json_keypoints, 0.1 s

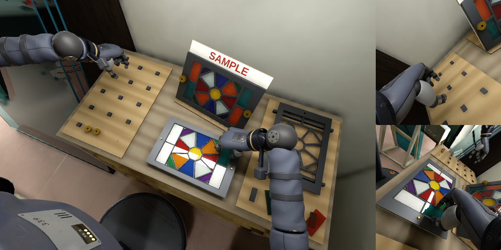R 501 -181 37, -7 0 -100, -14 99 1, 15, tips 15 26 124, 15 68 125, 6 43 71, -10 40 65, -22 39 57. L 550 304 113, 0 0 -100, -100 3 0, 25, tips 15 -19 124, 15 -75 126, 6 -43 74, -10 -40 66, -21 -39 59. Base. Camera 270 -194 708, 34 25 -91, 54 -84 -3
{"right": {"points": [509.5, -181.1, 156.8, 503.3, -198.2, 36.9, 498.4, -163.8, 37.3], "thumb": [14.6, 26.0, 124.0], "index": [15.1, 68.4, 125.2], "middle": [6.1, 43.1, 71.5], "ring": [-9.8, 40.0, 65.5], "little": [-21.7, 39.1, 57.3]}, "left": {"points": [550.1, 303.7, 232.9, 527.2, 304.8, 112.9, 572.1, 303.4, 112.8], "thumb": [15.0, -19.2, 124.2], "index": [14.8, -74.8, 125.7], "middle": [6.2, -43.4, 73.9], "ring": [-10.2, -40.1, 66.0], "little": [-21.2, -39.2, 59.3]}, "base": [0.0, 0.0, 0.000]}

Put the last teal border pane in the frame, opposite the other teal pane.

{"right": {"points": [509.3, -183.2, 163.7, 503.3, -200.6, 43.8, 498.0, -165.6, 44.2], "thumb": [14.4, 25.4, 124.0], "index": [15.2, 67.6, 125.9], "middle": [6.1, 43.1, 73.5], "ring": [-10.1, 39.5, 65.4], "little": [-20.8, 39.3, 58.6]}, "left": {"points": [550.1, 303.6, 232.9, 527.2, 304.7, 113.0, 572.1, 303.2, 112.8], "thumb": [15.1, -19.2, 124.2], "index": [14.7, -74.8, 125.7], "middle": [6.2, -43.5, 74.2], "ring": [-10.3, -40.7, 66.4], "little": [-21.6, -39.0, 59.3]}}
